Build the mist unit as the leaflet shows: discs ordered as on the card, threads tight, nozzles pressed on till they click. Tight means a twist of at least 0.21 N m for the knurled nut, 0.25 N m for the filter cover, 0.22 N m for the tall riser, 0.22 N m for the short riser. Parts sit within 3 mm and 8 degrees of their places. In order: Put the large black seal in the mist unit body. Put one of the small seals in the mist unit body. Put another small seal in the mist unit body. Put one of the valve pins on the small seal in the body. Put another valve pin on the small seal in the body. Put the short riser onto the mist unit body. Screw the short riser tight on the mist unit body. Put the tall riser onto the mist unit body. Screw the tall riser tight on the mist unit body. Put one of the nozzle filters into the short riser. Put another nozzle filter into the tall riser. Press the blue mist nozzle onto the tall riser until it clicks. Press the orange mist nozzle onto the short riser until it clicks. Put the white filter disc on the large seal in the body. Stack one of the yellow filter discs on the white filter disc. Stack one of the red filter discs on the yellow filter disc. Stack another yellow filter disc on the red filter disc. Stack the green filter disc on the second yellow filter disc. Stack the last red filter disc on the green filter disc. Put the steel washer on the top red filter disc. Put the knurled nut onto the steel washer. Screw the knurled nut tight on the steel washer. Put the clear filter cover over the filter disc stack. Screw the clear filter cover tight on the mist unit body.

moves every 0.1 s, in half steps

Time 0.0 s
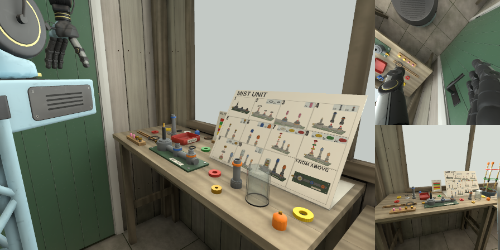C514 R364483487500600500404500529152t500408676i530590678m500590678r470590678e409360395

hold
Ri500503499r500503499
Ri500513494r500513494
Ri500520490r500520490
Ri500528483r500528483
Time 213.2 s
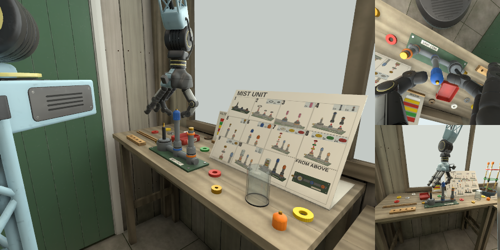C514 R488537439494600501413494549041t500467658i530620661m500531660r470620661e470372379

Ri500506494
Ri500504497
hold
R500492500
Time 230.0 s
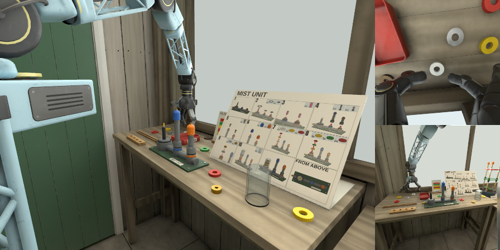C514 R498569531498600501455499589046t500464658i530625657m500533660r470625657e472428444

R501514502
R500506500
hold
hold
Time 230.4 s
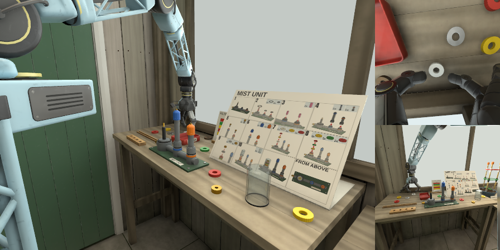C514 R498571532499600501455498589046t500464658i530625657m500533660r470625657e472430445

hold
hold
R501514498
R501526498
R501534498
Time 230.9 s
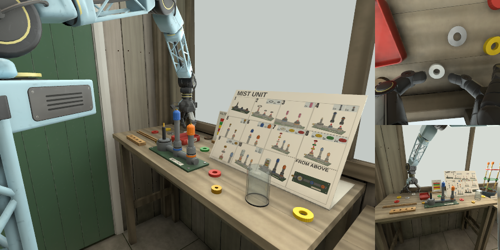C514 R498573531499600501455498589046t500464658i530625657m500533660r470625657e473432445

R501530498
R501522498
R500516500
hold
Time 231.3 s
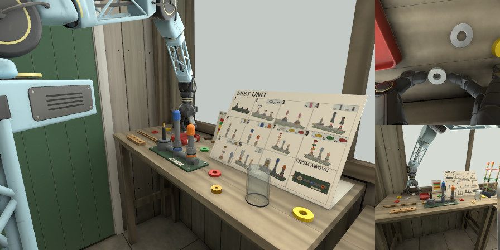C514 R498579531499600501455498589046t500464658i530625657m500533660r470625657e473435446

hold
R500494500m500498500
R500488500t500504500m500495500
R500490500
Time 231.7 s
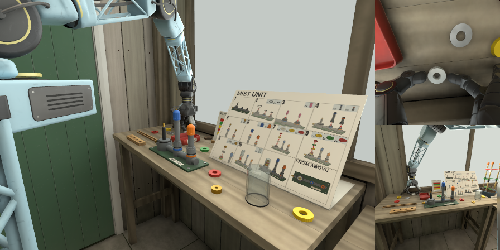C514 R498577531499600501455498589043t500465658i530625657m500531660r470625657e473434446

Rt500503500m500495500
Rt500505500m500495500
Rt500505500m500495500
Rm500495500
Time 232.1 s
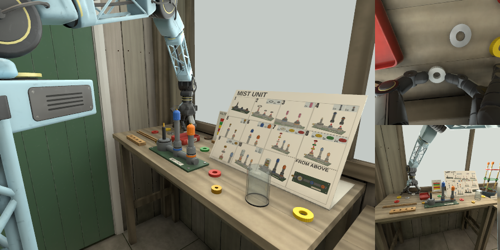C514 R498577531499600501455498589033t500469658i530625657m500525660r470625657e473434446

Rt500499500m500499500
Rt500501499i500498501m500497499r500499501
Rt500503498i500493506m500494497r500496504
Ri500493506m500493497r500491507
Rt500505498i500492506m500492497r500491507
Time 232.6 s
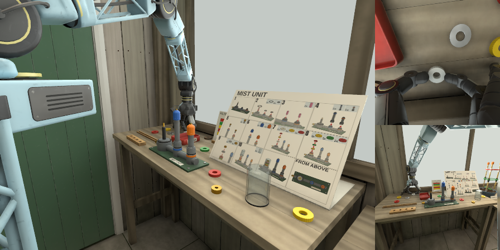C514 R498577531499600501455498589032t500469658i530619662m500525660r470618662e473434446

Ri500492506r500492506
Ri500492506r500492506
Ri500492505r500492505
Ri500492505r500492505
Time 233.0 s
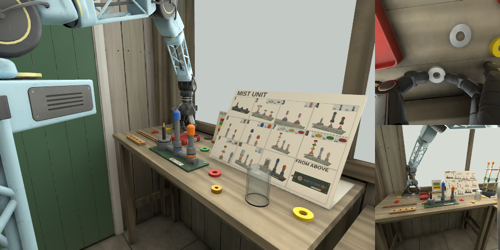C514 R498577531499600501455498589032t500469658i530609669m500525660r470609669e473434446

Ri500492505r500492505
R501496498t500506498i500492505m500491497r500492505
R501484498i500492505m500491496r500492505
R497468495500496500500i500493504r500494503
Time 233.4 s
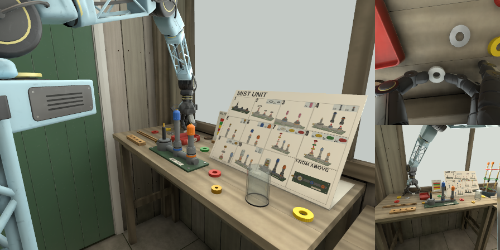C514 R498575531499600502454498589032t500469658i530600674m500525660r470601674e473433445

R490454475500480500500m500491496
R482448450500462500500
R477452432500448500500t500505498i500498500m500492497r500497501
R472458424498440499500r500496501
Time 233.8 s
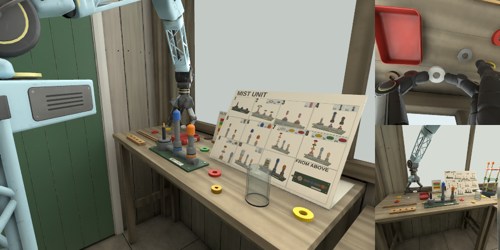C514 R494565520499600502429498571032t500469658i530597675m500525660r470598675e475419437

R473460421498434499500i500498501r500496502
R472460418498432501500i500498501
R472460418499432502500m500493497
R471462420499434502500
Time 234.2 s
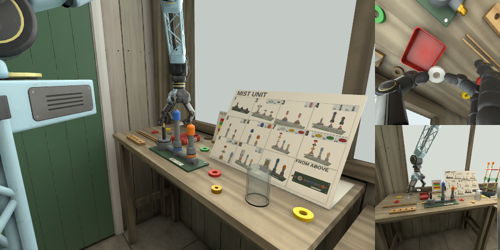C514 R488556502499600501404498527032t500469658i530595676m500525660r470595676e478405424

R471460420498440501500e520452433
R471460420498448501500
R472460418498468501500
R472462418
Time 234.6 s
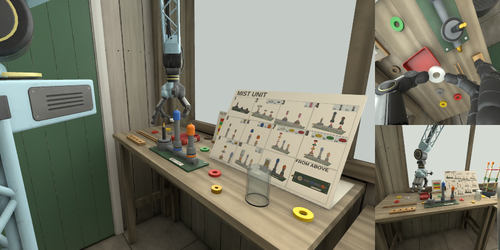C514 R481548484499600500400499496032t500469658i530595676m500525660r470595677e479394410

R471462420
R471462420
R475462423
R477468430
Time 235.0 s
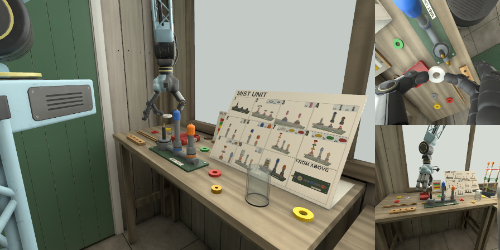C514 R476540467499600500400499496032t500469658i530595676m500525660r470595677e473381398

R482484443
R485502461499500502500
R493514480
R498516493
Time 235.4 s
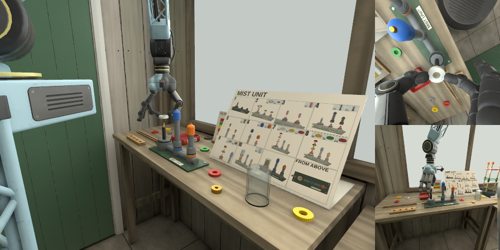C514 R473541460498600500400498496032t500469658i530595676m500525660r470595677e471377393

R498512499
hold
hold
hold
hold
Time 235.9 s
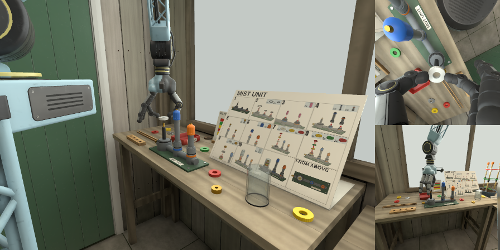C514 R473542460498600500400498496032t500469658i530595676m500525660r470595677e471378394

R501516498
R499536498
R498550499
R498554501
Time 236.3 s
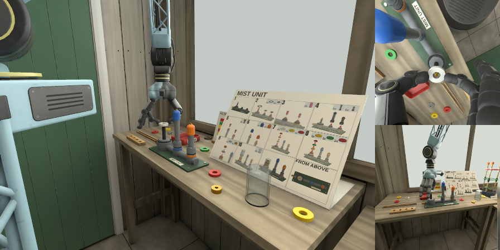C514 R473550460498600500400498496032t500469658i530595676m500525660r470595677e473382399

R500556500
R500554500
R498546499
R499538498
